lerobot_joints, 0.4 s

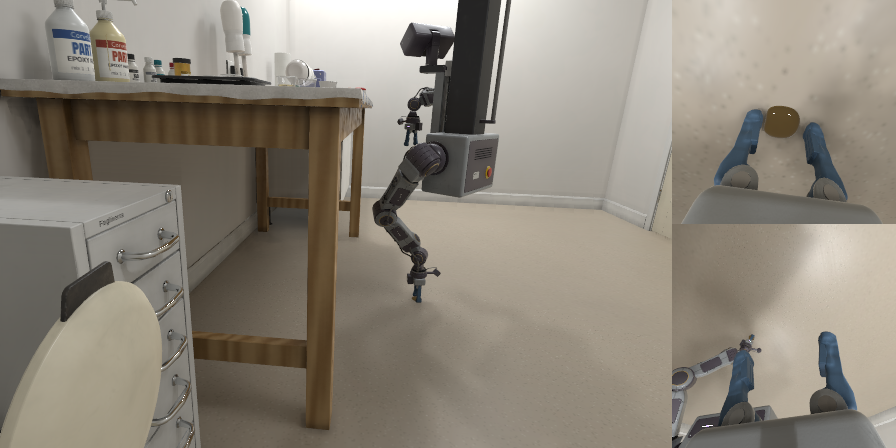R joints 155 -14 -44 89 -72 -62 31, 380 -278 612, 0 0 -100, 0 -100 0, 72. L joints 38 1 52 73 37 38 22, 106 44 15, -2 -2 -100, -66 75 0, 46. Torso joints 12. Base. Camera -626 1457 765, 62 -74 -28, -76 -65 3
{"right_j1.pos": 154.8, "right_j2.pos": -13.6, "right_j3.pos": -43.8, "right_j4.pos": 89.3, "right_j5.pos": -71.7, "right_j6.pos": -61.8, "right_j7.pos": 31.1, "right_grip.pos": 100, "left_j1.pos": 38.2, "left_j2.pos": 1.2, "left_j3.pos": 51.5, "left_j4.pos": 73.1, "left_j5.pos": 37.0, "left_j6.pos": 37.8, "left_j7.pos": 21.7, "left_grip.pos": 64, "t1.pos": 12.1, "forward.pos": 0.0, "left.pos": 0.0, "turn_left.pos": 0.0}

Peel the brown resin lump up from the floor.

{"right_j1.pos": 154.9, "right_j2.pos": -13.5, "right_j3.pos": -43.8, "right_j4.pos": 89.2, "right_j5.pos": -71.8, "right_j6.pos": -62.0, "right_j7.pos": 31.2, "right_grip.pos": 100, "left_j1.pos": 37.9, "left_j2.pos": 1.0, "left_j3.pos": 51.3, "left_j4.pos": 72.2, "left_j5.pos": 36.5, "left_j6.pos": 37.4, "left_j7.pos": 21.4, "left_grip.pos": 43, "t1.pos": 11.5, "forward.pos": 0.1, "left.pos": 0.0, "turn_left.pos": 0.0}
